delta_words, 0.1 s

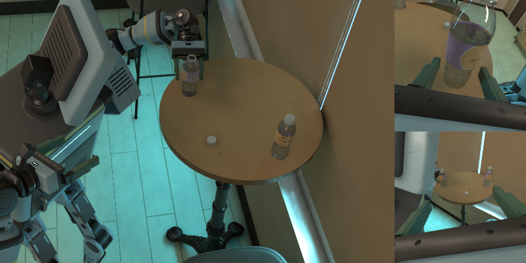R -214 950 725, 66 19 73, 75 -21 -62, 110. L 52 1218 1263, 8 38 -92, -100 0 -9, 69. Camera 2379, 5 77 64, 100 -6 0

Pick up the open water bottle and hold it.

R right 0 L down 16 near 14 tipaway 0 close 3
